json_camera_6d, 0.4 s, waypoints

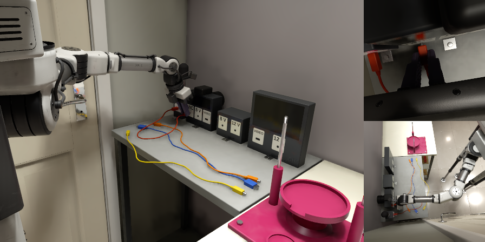R 14 -37 1204, 29 77 57, 65 28 -70, 12. Base. Camera 443, 2 -94 -35
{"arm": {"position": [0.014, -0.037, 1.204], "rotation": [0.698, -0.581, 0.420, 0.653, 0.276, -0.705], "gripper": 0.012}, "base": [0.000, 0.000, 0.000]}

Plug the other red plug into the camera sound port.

{"arm": {"position": [0.027, -0.038, 1.215], "rotation": [0.688, -0.606, 0.400, 0.655, 0.280, -0.702], "gripper": 0.000}, "base": [0.000, 0.000, 0.000]}
